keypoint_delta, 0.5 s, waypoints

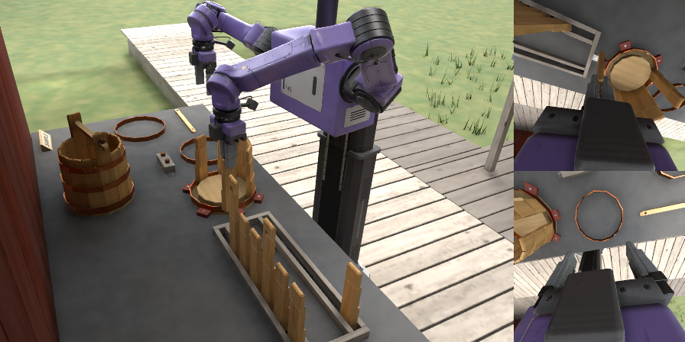R -162 542 1415, 0 100 0, -43 0 90, 94. L -64 590 1006, 1 100 0, -59 1 81, 8. Base. Camera 1595, 1 52 85, 100 -1 0

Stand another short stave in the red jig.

R500500500500500500500501500 L416507605495500485500501517 B500500500
